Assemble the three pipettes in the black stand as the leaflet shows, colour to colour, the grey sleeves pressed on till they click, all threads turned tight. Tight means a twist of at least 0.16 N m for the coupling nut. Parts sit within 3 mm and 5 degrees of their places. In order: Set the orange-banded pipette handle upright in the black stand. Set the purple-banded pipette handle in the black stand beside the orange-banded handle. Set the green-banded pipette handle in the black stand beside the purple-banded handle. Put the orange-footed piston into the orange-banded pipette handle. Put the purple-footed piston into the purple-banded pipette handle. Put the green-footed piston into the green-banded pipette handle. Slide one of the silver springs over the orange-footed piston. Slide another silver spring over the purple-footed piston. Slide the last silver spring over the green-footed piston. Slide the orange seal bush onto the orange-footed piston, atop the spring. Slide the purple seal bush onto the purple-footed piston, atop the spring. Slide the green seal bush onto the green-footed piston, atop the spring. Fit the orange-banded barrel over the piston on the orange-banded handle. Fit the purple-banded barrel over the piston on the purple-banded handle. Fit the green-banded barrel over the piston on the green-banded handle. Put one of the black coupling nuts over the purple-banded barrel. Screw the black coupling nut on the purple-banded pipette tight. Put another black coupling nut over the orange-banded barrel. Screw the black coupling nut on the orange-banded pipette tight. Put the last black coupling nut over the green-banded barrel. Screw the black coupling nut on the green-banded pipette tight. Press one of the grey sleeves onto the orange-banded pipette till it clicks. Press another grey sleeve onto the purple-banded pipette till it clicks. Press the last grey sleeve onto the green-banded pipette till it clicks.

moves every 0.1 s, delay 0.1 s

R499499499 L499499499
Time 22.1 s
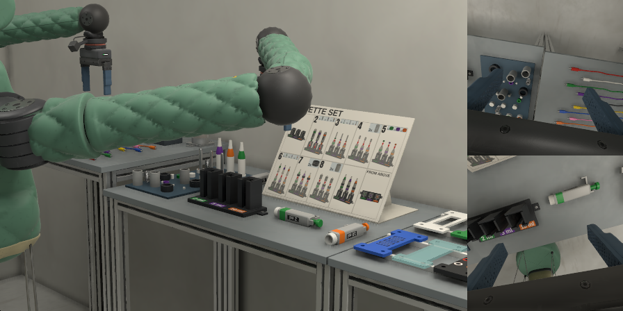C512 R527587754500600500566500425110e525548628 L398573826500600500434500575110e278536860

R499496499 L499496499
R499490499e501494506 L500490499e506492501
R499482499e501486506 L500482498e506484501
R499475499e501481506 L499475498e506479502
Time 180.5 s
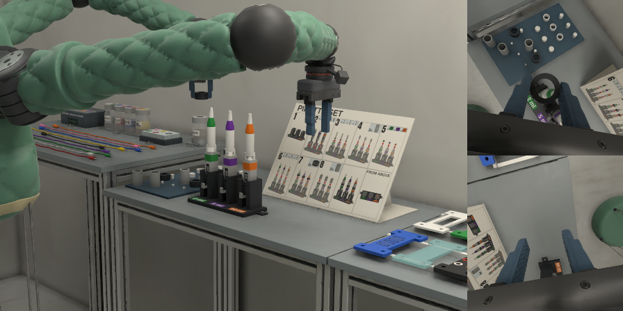C512 R553582708500600500430500429046e513517588 L480570796501582557600500498037e381494839

L532482476500518500500
L531495476500517500500e524505485
L524515482500514499500e523513489
L516529488500510499500
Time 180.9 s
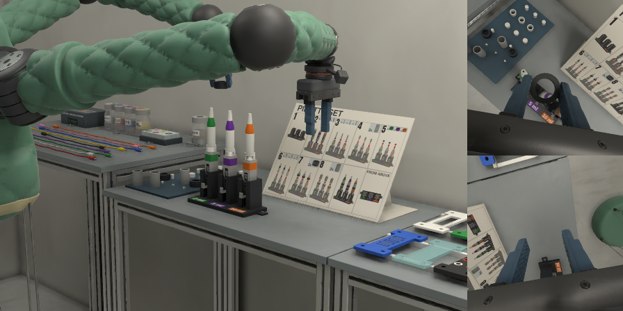C512 R553582708500600500430500429046e513517588 L496563784517582555595501469037e390493832

L506528496
L501518499
L498508499
hold
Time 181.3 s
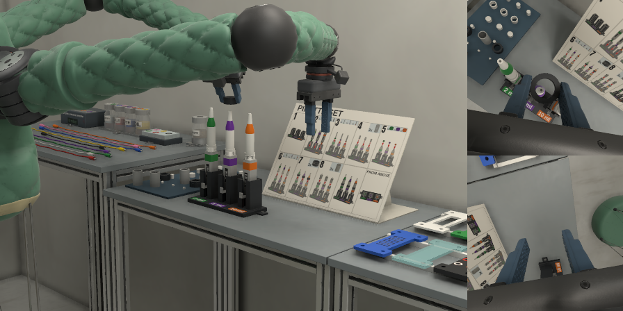C512 R553582709500600500430500429046e513517588 L499574783521582554593500463037e393497832

hold
hold
L498505501
L498513501
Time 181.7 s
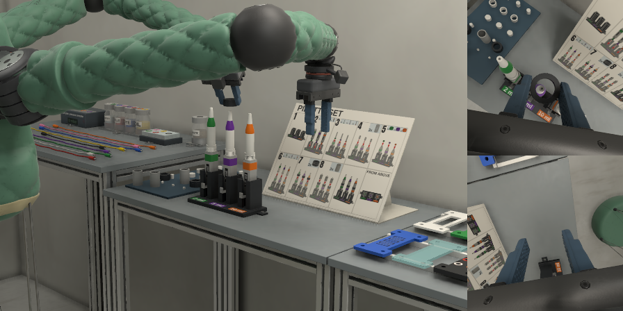C512 R553582708500600500430500429046e513517588 L499574782521582554593500463037e393498832

L498522501
L498528501e511518499
L498532500e513521498
L498532500e512522499
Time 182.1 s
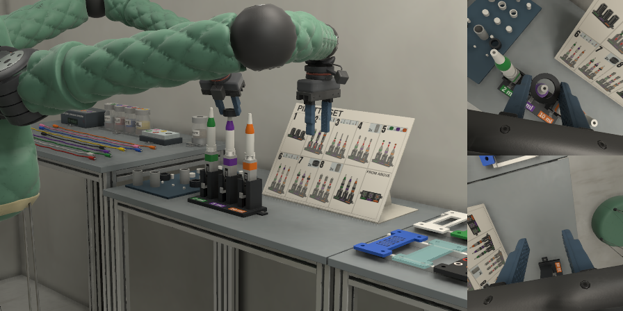C512 R553582709500600500430500429046e513517588 L499583783521582554593500464037e395502832

L498533500e512523499
L498531500e511522499
L498528500
L498524501
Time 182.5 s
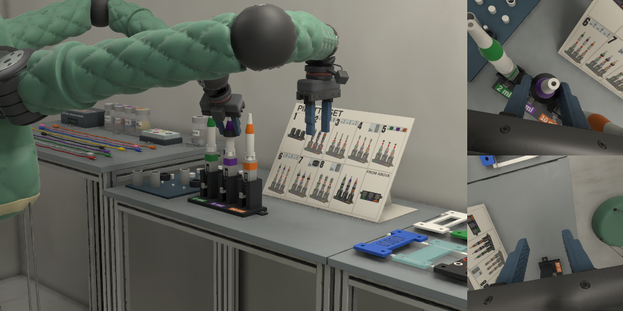C512 R553582708500600500430500429046e513517588 L499599783521582554593500464037e399511833

L498518500
L499512500
L499505500
hold
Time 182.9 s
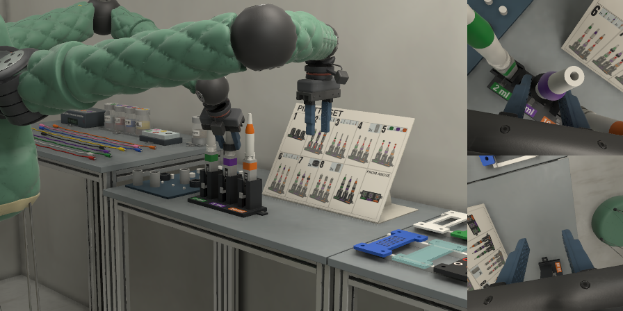C512 R553582708500600500430500429046e513517588 L499606783521582554593500464037e400515833

L498500500
hold
L498500500500502500500
L499500500500507500500
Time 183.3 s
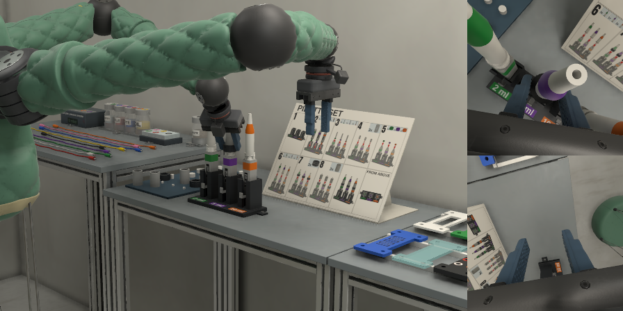C512 R553582708500600500430500429046e513517588 L499606783522581554593500463037e400515833

L499500500499514500500
L499500500499526501500e485500513
L499500500499536500500
L499500499500541500500
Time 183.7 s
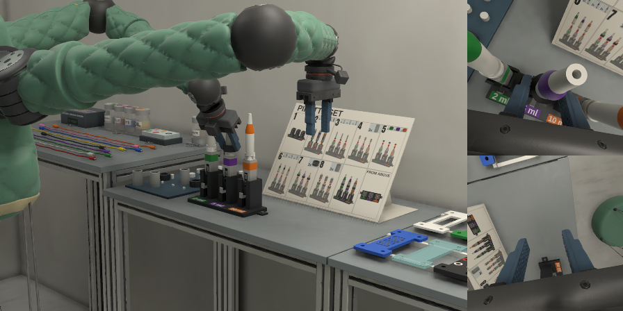C512 R553582708500600500430500429046e513517588 L499606782538582543575500434037e392513839

L499500499500540500500
L499500499500532501500
L499500499500522500510
L499500500500511500508
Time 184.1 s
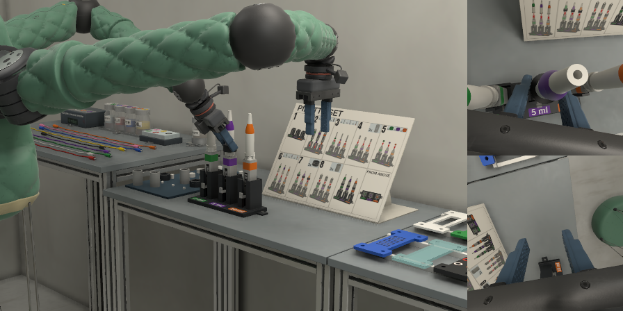C512 R552582709500600500430500429046e513517588 L500606782553582523541500409037e383514846

L499500500500504501500
hold
L498497500501499499500
L498498501502494496500e508503496
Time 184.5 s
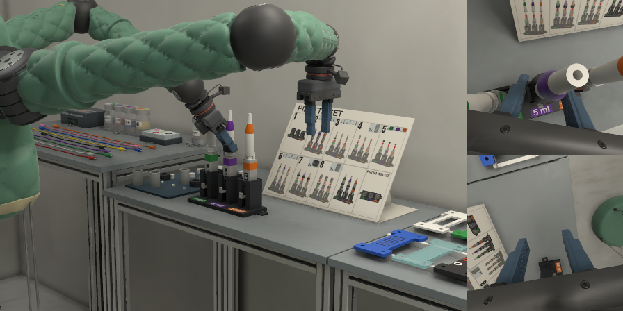C512 R553582708500600500430500429046e513517588 L500607782554582521535500406045e381514847

L498498501503488492500
L499498501507477487500
L499499501511468483500
L499499501515462483500
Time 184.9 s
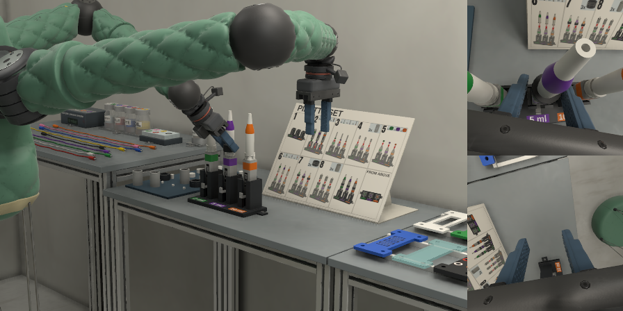C512 R552582708500600500430500429046e513517588 L500606783557572540556501417045e385515845

L498498501516460485500
L497497501517460488500e557520452
L495497501517461491500
L495497501514468495500e544512453
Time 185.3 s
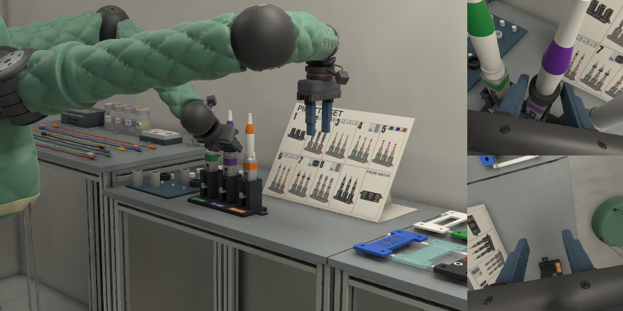C512 R553582708500600500430500429046e513517588 L500606783535548580592500460045e406522829

L496498500509479497486e531500462
L497497500505489498500e519497475
hold
hold
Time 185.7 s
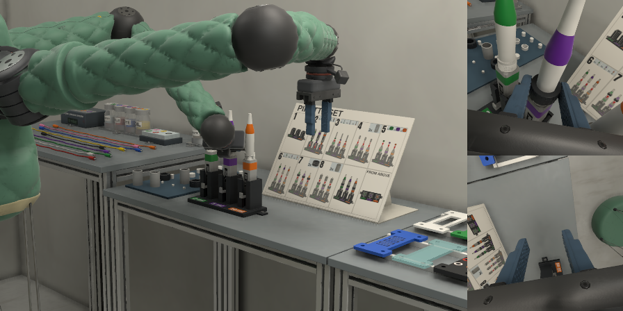C512 R553582708500600500430500429046e513517588 L499606783513537592599499486037e418522815

L499498501500501501500
L499498500500507501500e501490495
L500498500500516500500
L500498500501530500500e485474510
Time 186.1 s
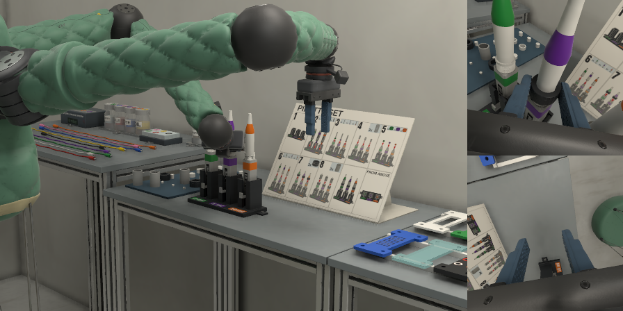C512 R553582708500600500430500429046e513517588 L499606783523538590597500475037e417517816

L501498500501540500500
L501498500500545500500
L501499499500547500500e459474532
L501499498500547500500
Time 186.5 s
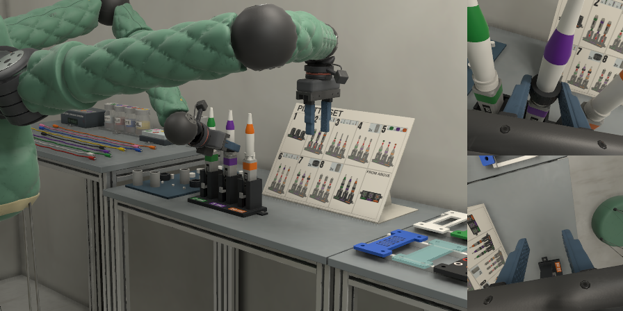C512 R552582709500600500430500429046e513517588 L500606783571537560565499424037e402504827

L500498497501546500500
L499498498501535500500e456509539
L498499498500525500510e464521535
L498499499500513500507e481518520
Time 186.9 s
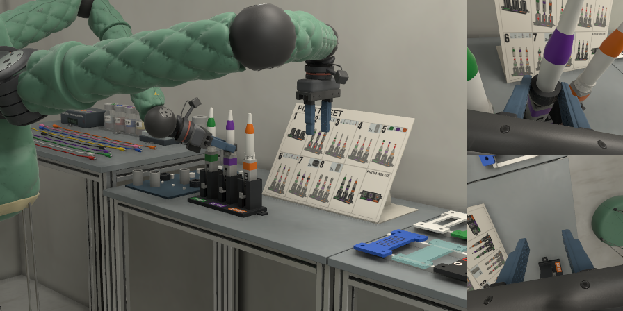C512 R553582708500600500430500429046e513517588 L500606782591537521522500402037e386502839

hold
L499498500501501500500
L499498500501499500500e504506500
L499498501500492500500e508514500
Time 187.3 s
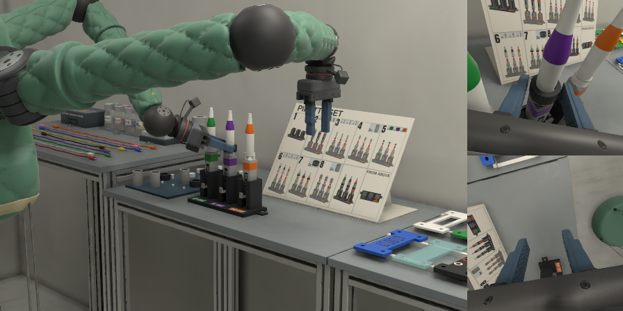C512 R553582708500600501430500429046e512517587 L500606782592537514515500401044e381505844

L499499502499484500500e516523497
L499500503499471500500
L498499503500460500500
L497499501501454500500
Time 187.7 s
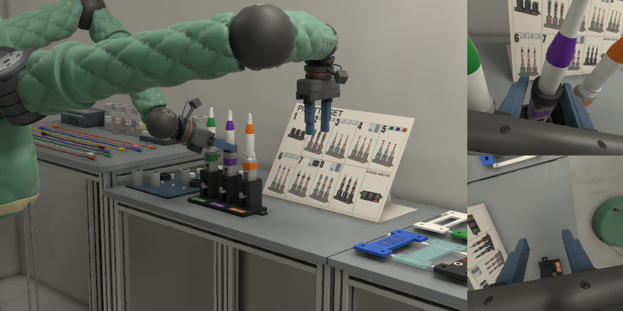C512 R552582709500600500430500429046e513517588 L500606783584538540543499410044e386511842

L496499500501452500500e558529457
L495498501500451500500e553528456
L494498501500454500500e547522455
L495498501501464500500e536509460
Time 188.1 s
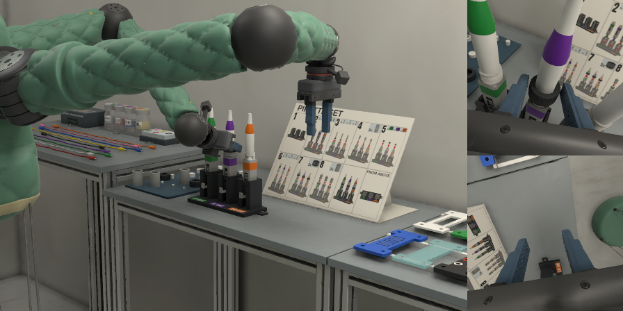C512 R553582708500600500430500429046e513517588 L500606783540538584590500457044e408520826

L496497500501476500487e526500467
L497497500500487499500e515500480
L498498500500495499500
L498499500
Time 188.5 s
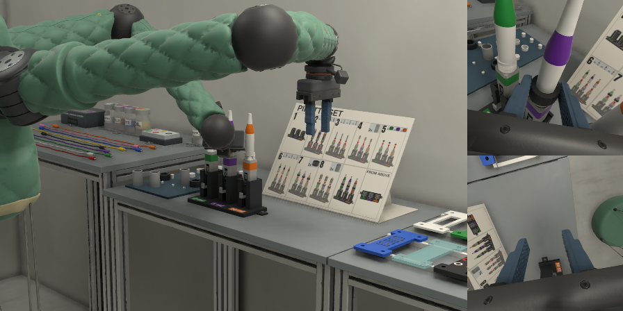C512 R553582708500600500430500429046e513517588 L499606783513537592599500486037e418520815

L499499500500501500500
L499499500500508500494e501489495
L500499500500516500500
L501499500500529500500
